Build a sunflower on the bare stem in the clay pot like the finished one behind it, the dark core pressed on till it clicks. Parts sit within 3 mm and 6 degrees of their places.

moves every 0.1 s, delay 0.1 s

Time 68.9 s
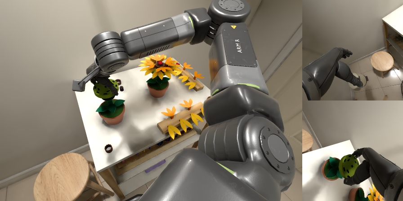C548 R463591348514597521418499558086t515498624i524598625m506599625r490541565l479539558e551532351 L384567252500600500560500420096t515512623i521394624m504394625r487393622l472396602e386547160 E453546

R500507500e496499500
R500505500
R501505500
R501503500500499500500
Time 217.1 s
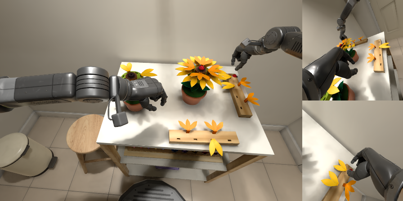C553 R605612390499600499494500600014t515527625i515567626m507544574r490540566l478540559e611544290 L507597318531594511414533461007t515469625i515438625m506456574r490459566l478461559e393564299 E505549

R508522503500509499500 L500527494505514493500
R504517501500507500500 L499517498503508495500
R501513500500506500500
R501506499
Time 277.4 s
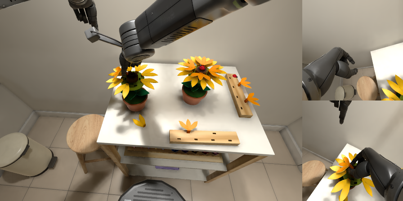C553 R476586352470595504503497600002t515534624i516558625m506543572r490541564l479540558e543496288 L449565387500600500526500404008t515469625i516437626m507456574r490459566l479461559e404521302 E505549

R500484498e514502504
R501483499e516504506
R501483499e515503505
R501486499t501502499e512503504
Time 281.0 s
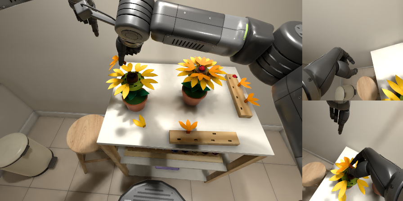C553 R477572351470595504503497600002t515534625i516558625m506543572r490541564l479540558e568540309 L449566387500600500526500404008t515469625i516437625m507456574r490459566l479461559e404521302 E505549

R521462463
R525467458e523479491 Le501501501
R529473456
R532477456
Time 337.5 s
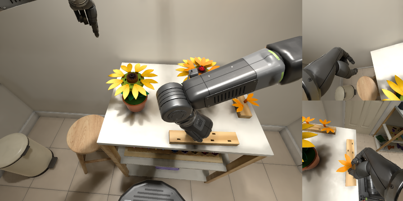C553 R537611311498591541588521457002t515533624i516558626m506544572r490540564l479539558e584534304 L449566387500600500526500404008t515469625i516437626m507456574r490459566l479461559e404522302 E505549

R496481499504519507500e507490495
R495481499505518506500e504490496
R495481498505518506500e503491496
R494481499505519505500e502491497
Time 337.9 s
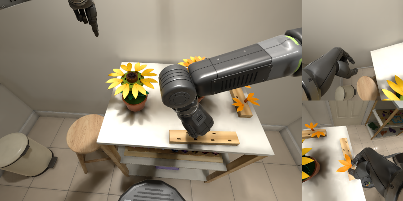C553 R536602310501588547571532437002t515533624i516558626m506544572r490540564l479539558e587529302 L449565387500600500526500404008t515469625i516437626m507456574r490459566l479461559e404521302 E505549

R494482499505519505500t501502500e499490497
R493482500505519504500
R492481500504519504500
R491481500504519503500
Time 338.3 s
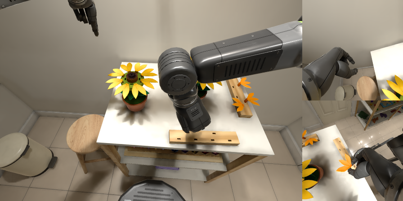C553 R533595311508585552550541424002t515533624i516558626m506544572r490540564l479539558e587526301 L449565387500600500526500404008t515469625i516437626m507456574r490459566l479461559e404521302 E505549

R490482501504519502500
R490482502504519502500
R489483502503519502500e490489499
R488483503502520501500
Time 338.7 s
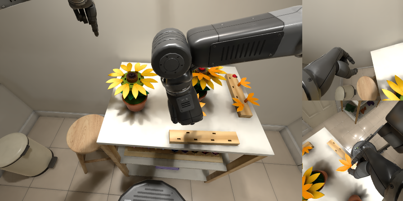C553 R529588311520583552526547416002t515533624i516558626m506544572r490540564l479539558e584522300 L449565387500600500526500404008t515469625i516437626m507456574r490459566l479461559e404521302 E505549

R487483504502520501500
R487483505501520501500
R487485506500520500500
R486486506499520500500
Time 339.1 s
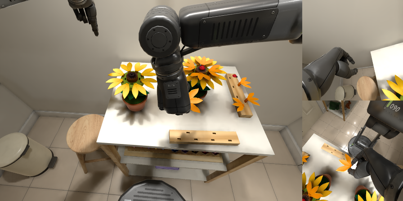C553 R525581313533582547501549413002t515533624i516558626m506544572r490540564l479539558e579518300 L449565387500600500526500404008t515469625i516437625m507456574r490459566l479461559e404521302 E505549

R485487507499519501500e485494501
R485488508499519501500
R486489508498518501500
R491493505499512501500
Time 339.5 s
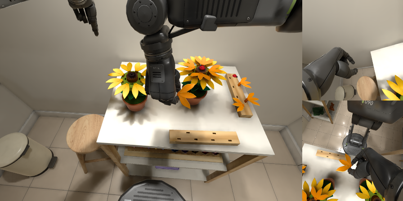C553 R519576316544583534476548415002t515533624i516558626m506544572r490540564l479539558e573516301 L449565387500600500526500404008t515469625i516437626m507456574r490459566l479461559e404521302 E505549

hold
hold
hold
hold
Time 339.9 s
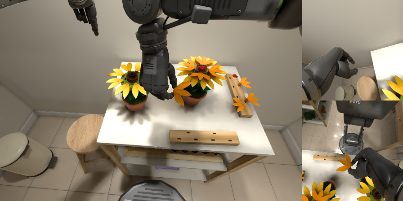C553 R516574317547584528467546418002t515534624i516558626m506544572r490540564l479539558e571516301 L449565387500600500526500404008t515469625i516437626m507456574r490459566l479461559e404521302 E505549

R494496503499507501500
R488493508497515502500
R485492511496519503500
R485493511495519504500e489503503
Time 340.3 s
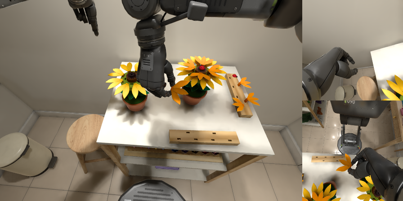C553 R514573319548585522459545421002t515534624i516558626m506544572r490540564l479539558e569517302 L449565387500600500526500404008t515469625i516437626m507456574r490459566l479461559e404521302 E505549

R485494510495519504500
R486495511496519505500
R486497511496519506500
R486498512496519506500
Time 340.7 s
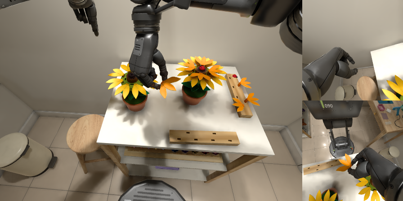C553 R507571323547588503436537432002t515534624i516558626m506544572r490540564l479539558e565519303 L449565387500600500526500404008t515469625i516437626m507456574r490459566l479461559e404521302 E505549

R487499512496519506500
R487500512496519507500e500507502
R488501512496518508500e503511503
R488501512497518508500e505517505
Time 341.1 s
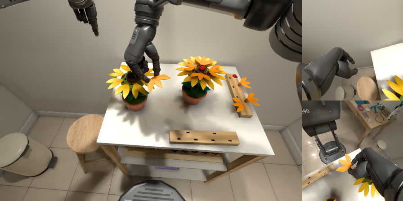C553 R501571327538592486417526450002t515534624i516558626m506544572r490540564l479539558e564523305 L449565387500600500526500404008t515469625i516437626m507456574r490459566l479461559e404521302 E505549

R489502512498518509500
R490503511498518509500
R489505511498518509500
R488506512499518509500
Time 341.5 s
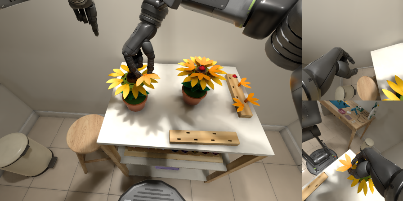C553 R495573332521594475405514472002t515534624i516558626m506544572r490540564l479539558e568529306 L449565387500600500526500404008t515469625i516437626m507456574r490459566l479461559e404521302 E505549

R489507512499516509500
R489507511500513508500
R489509511500510506500
R489510511501507504500
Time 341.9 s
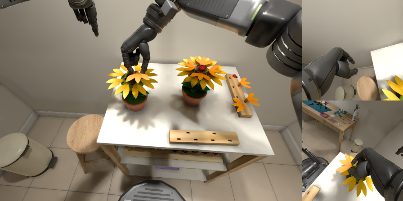C553 R490576337504595470400502494002t515534624i516558626m506544572r490540564l479539558e571533307 L449565387500600500526500404008t515469625i516437626m507456574r490459566l479461559e404521302 E505549

R489514511501504502500e489508503
R489516512501502501500e485509503
R491516509500501501500e483510505
R494515506
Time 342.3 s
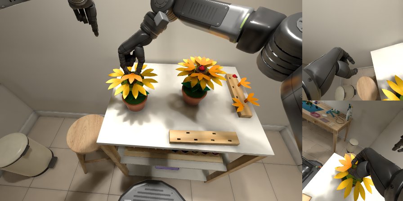C553 R484581343498596471400499501002t515534624i516558626m506544572r490540564l479539558e568537308 L449565387500600500526500404008t515469625i516437626m507456574r490459566l479461559e404521302 E505549

R497512503
R500509501
R501505499
hold
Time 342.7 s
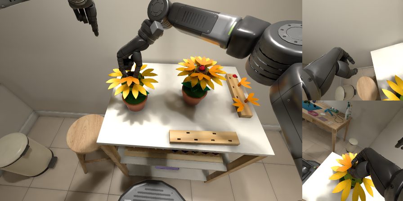C553 R483587345498595470400498502002t515534624i516558626m506544572r490540564l479539558e565540309 L449565387500600500526500404008t515469625i516437626m507456574r490459566l479461559e404521301 E505549

hold
hold
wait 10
R500500501500498499500t499502500
R500500502499497498500
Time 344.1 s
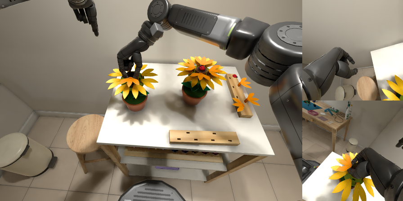C553 R483588345498596470400498502002t515534624i516558626m506544572r490540564l479539558e565541309 L449565387500600500526500404008t515469625i516437625m507456574r490459566l479461559e404521302 E505549

R499500503
R500499502
R501499501
R502499501
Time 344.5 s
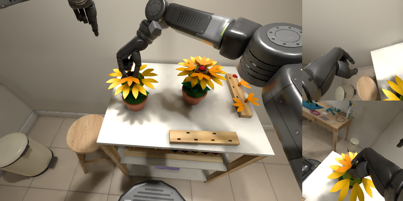C553 R482588346500595469400500499002t515534625i516558626m506544572r490540564l479539558e561541309 L449565387500600500526500404008t515469625i516437626m507456574r490459566l479461559e404521301 E505549

hold
hold
R501500497
R501501495
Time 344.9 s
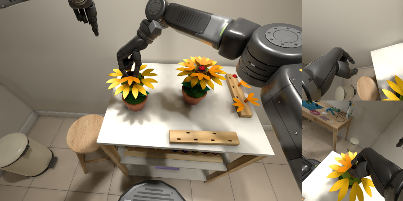C553 R482588347500595469400500499002t515534625i516558626m506544572r490540564l479539558e560542309 L449565387500600500526500404008t515469625i516437626m507456574r490459566l479461559e404521301 E505549

R501502495
R501502497
hold
R501500499
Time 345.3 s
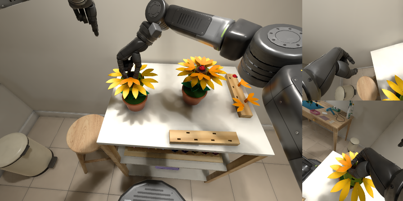C553 R482589346500595469400500499002t515534625i516558626m506544572r490540564l479539558e561542309 L449565387500600500526500404008t515469625i516437626m507456574r490459566l479461559e404521302 E505549

R501500499
R501501498
R501502498
R501503499
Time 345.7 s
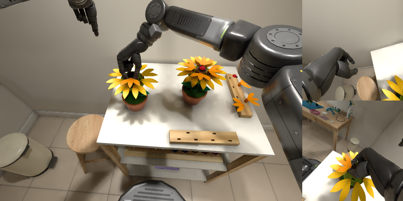C553 R482590346500595469400500499002t515534625i516558626m506544572r490540564l479539558e562542309 L449565387500600500526500404008t515469625i516437626m507456574r490459566l479461559e404521301 E505549

R501503499
R501503499
R501502499
R502501499t501502500i500499500
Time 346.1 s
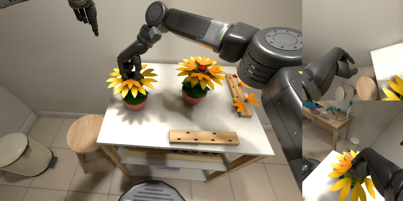C553 R482591346500595469400500499002t515534625i516558626m506544572r490540564l479539558e562543309 L449565387500600500526500404008t515469625i516437626m507456574r490459566l479461559e404521301 E505549

Rt500501500
Rt500499500i500501500
Rt500498500
Rt500497500i500502500
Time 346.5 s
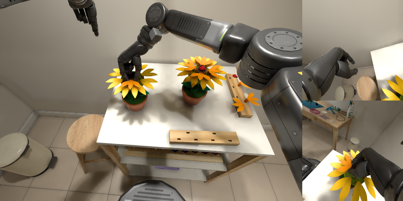C553 R483592346500595470400500499003t515533625i516558626m506544572r490540564l479539558e562544310 L449565387500600500526500404008t515469625i516437626m507456574r490459566l479461559e404521301 E505549

Ri500502500
Rt500499500i500503500m500500501
Rt500501500r500500501l500500501
Rm500500502
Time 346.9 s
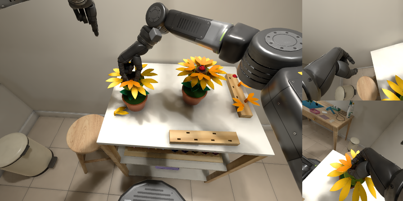C553 R483592346500595469400500499006t515531625i516560626m506544572r490540564l479539558e562544310 L449565387500600500526500404008t515469625i516437625m507456574r490459566l479461559e404521301 E505549

Rr500500502
hold
Rl501500501
hold
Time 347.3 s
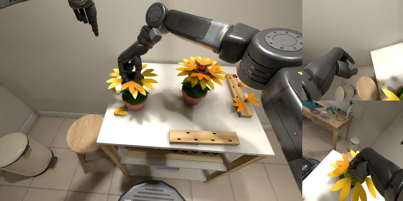C553 R483592346500595469400500499006t515532625i516561626m506544574r490540566l478539559e562544310 L449565387500600500526500404008t515469625i516437625m507456574r490459566l479461559e404521301 E505549

hold
hold
hold
hold
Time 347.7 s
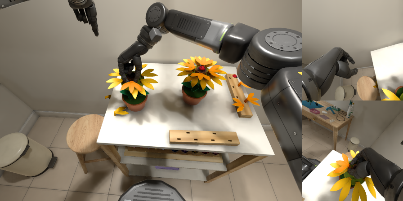C553 R483592346500595469400500499006t515532625i516562626m506544574r490540566l479539560e562544310 L449565387500600500526500404008t515469625i516437626m507456574r490459566l479461559e404521301 E505549

hold
hold
hold
hold
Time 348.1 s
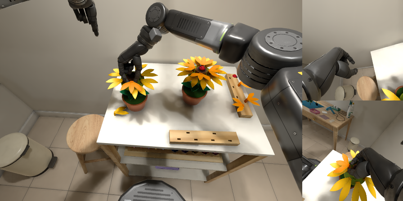C553 R483592346500595469400500499006t515532625i516561626m506544574r490540566l479539560e562544310 L449565387500600500526500404008t515469625i516437626m507456574r490459566l479461559e404521301 E505549

hold
hold
hold
R501497497505500499500
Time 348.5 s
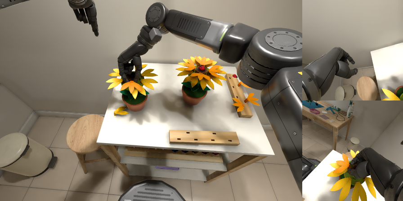C553 R483592346500595469400500499006t515532625i516562626m506544574r490540566l479539560e562544310 L449565387500600500526500404008t515469625i516437626m507456574r490459566l479461559e404521301 E505549

R501495496510500499500t500498500i499502500e511486498
R501495496512500499500
R502497496510500499500
R502497496508500499500
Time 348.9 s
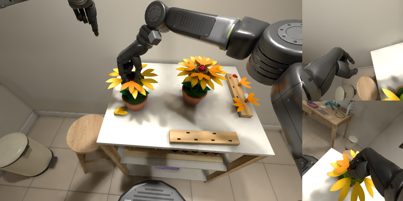C553 R483591345501598480400501499008t515531625i515563626m506544574r490540566l479539560e565539309 L449565386500600500526500404008t515469625i516437626m507456574r490459566l479461559e404521301 E505549

R502497496508500499500
R502498495509500499500
R502498494510500499500
R502497495508499500500
